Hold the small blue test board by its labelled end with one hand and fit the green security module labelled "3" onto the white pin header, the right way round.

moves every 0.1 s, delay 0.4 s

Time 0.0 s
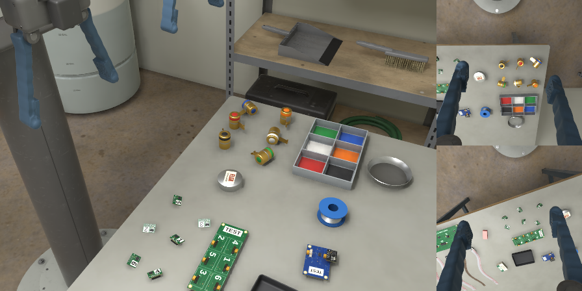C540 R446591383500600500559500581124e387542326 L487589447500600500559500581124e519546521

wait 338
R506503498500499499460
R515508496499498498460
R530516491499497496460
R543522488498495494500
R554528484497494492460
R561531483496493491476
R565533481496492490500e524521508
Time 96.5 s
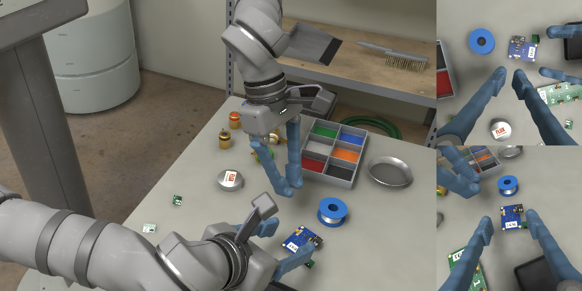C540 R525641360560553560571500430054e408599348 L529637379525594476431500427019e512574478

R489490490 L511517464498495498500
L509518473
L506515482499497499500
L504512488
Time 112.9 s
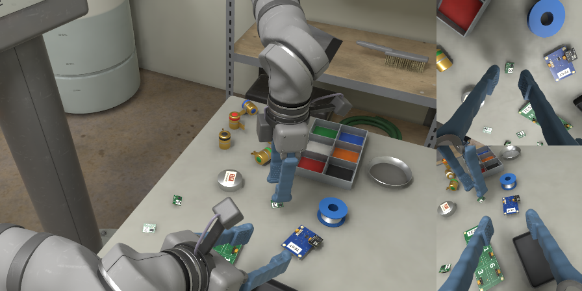C540 R515633350559553561571500430054e399597341 L525645390500600500510500400032e511569472

hold
hold
hold
hold
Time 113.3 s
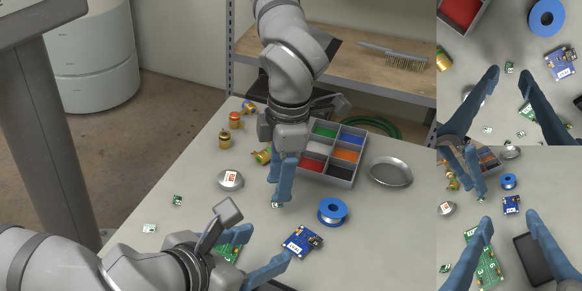C540 R515633350559553561571500430054e399597341 L525645390500600500510500400032e511569472

hold
hold
hold
hold
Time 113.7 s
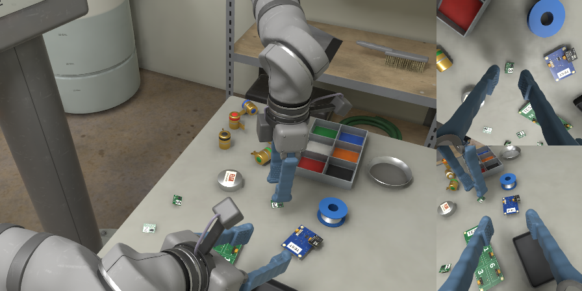C540 R515633350559553561571500430054e399597341 L525645390500600500510500401032e511569472

hold
hold
hold
hold
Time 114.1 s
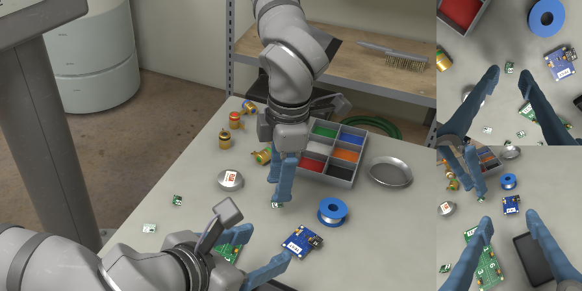C540 R515633350559553561571500430054e399597341 L525645390500600500510500401032e511569472

hold
hold
hold
hold
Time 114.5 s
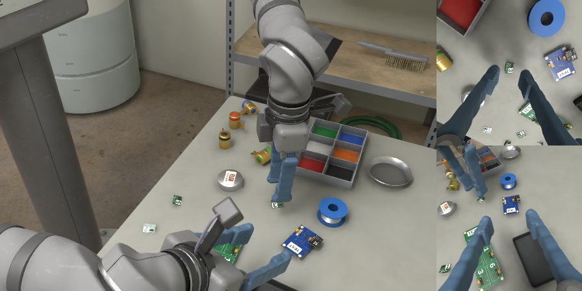C540 R515633350559553561571500430054e399597341 L525645390500600500510500401032e511569472

hold
hold
hold
hold
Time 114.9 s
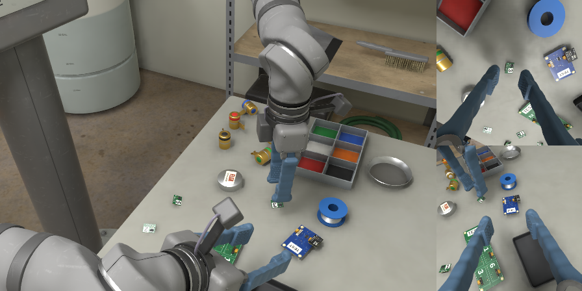C540 R515633350559553561571500430054e399597341 L525645390500600500510500401032e511569472

hold
hold
hold
hold
